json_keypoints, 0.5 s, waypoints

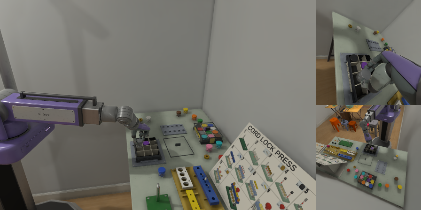R 616 169 897, 0 0 -100, 46 89 0, 28, tips 15 24 122, 24 68 123, 6 67 123, -8 28 65, -17 31 57. Base. Camera 823 -731 1539, -11 90 -43, 99 13 1
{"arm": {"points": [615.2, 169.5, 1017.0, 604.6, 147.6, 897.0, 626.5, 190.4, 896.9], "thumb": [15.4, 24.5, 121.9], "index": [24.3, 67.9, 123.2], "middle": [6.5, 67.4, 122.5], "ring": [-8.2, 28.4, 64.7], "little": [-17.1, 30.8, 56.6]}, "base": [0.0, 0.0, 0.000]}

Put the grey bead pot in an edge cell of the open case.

{"arm": {"points": [618.3, 167.5, 980.9, 609.3, 154.0, 860.8, 624.5, 183.8, 861.0], "thumb": [17.1, 43.9, 116.1], "index": [22.6, 56.7, 120.9], "middle": [6.1, 58.0, 119.0], "ring": [-8.4, 28.5, 63.0], "little": [-16.5, 30.7, 58.3]}}
